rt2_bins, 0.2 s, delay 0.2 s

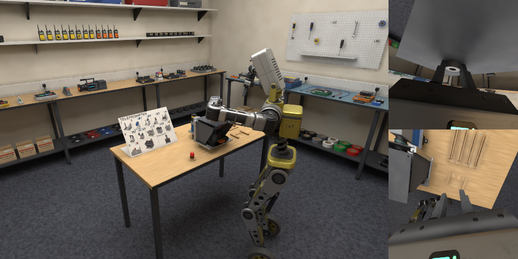R 306 -400 368, 26 0 -97, 0 -100 0, 30. L 431 -104 261, 9 -63 -77, 99 14 0, 33. Base. Camera -51 1502 874, 36 -85 -39, -92 -38 -1

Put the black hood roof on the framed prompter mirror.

0 128 128 128 128 128 128 186 135 125 127 128 128 128 255 128 128 128
